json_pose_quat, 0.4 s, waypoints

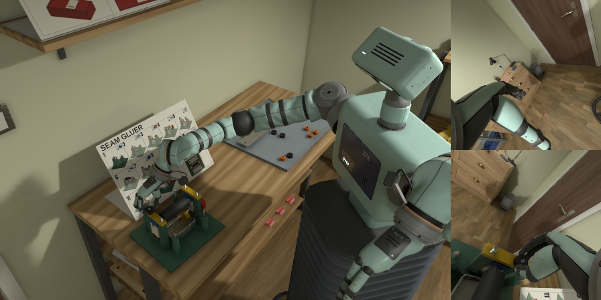R 658 -160 158, -1 1 -100, 97 26 0, 18, tips 13 26 104, 20 56 105, 5 57 105. L 318 392 475, 0 0 -100, -94 -34 0, 81, tips 13 10 103, 18 -89 104, 3 -90 105. Base. Camera 608 659 992, -18 -77 -61, -97 23 0
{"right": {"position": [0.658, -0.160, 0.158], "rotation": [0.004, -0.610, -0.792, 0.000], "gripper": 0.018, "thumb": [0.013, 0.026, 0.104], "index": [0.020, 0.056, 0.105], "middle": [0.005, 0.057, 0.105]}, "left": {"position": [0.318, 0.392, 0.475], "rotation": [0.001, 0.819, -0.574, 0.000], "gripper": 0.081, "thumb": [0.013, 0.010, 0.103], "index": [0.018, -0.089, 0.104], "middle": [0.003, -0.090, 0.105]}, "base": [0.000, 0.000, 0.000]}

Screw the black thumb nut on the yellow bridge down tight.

{"right": {"rotation": [0.003, -0.873, -0.488, 0.000], "gripper": 0.003, "thumb": [0.015, 0.041, 0.099], "index": [0.018, 0.046, 0.102], "middle": [0.004, 0.048, 0.102]}, "left": {"position": [0.318, 0.392, 0.476]}}
